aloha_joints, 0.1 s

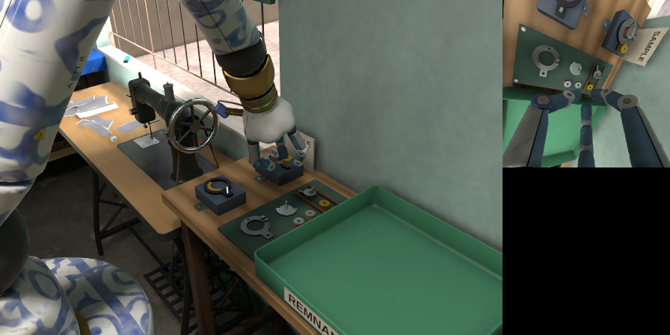R joints 22 30 38 114 -46 26 59, 565 79 140, 38 5 -92, 91 -20 36, 19, tips 0 -18 146, 15 9 146, -15 9 146. Torso joints 518. Base. Camera 47 -451 588, 54 65 -53, 75 -66 -5
[0.386, 0.516, 0.671, 1.984, -0.799, 0.454, 1.026, 0.13, 0.000, -0.018, 0.146, 0.015, 0.009, 0.146, -0.015, 0.009, 0.146, 0.518, 0.000, 0.000, 0.000]

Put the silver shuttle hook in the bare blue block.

[0.386, 0.656, 0.726, 1.846, -0.779, 0.628, 0.823, 0.14, 0.000, -0.017, 0.146, 0.015, 0.008, 0.146, -0.015, 0.009, 0.146, 0.518, 0.000, 0.000, 0.000]
